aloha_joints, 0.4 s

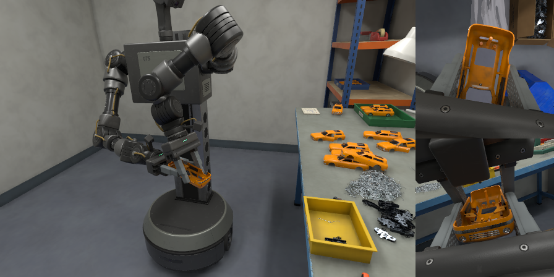R joints 33 0 -66 83 -4 -3 -150, 502 241 69, 37 93 4, 93 -37 0, 55. L joints 107 17 -129 109 -76 -5 66, 517 278 61, 16 39 -91, 93 -38 0, 55. Torso joints 631. Camera 1103 530 424, -88 -30 -36, -30 95 -5
[1.871, 0.301, -2.252, 1.907, -1.329, -0.091, 1.145, 0.50, 0.578, -0.002, -1.151, 1.441, -0.074, -0.045, -2.614, 0.50, 0.631]

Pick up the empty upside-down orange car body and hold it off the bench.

[1.873, 0.302, -2.252, 1.907, -1.329, -0.090, 1.144, 0.68, 0.578, -0.003, -1.151, 1.440, -0.074, -0.045, -2.614, 0.41, 0.631]
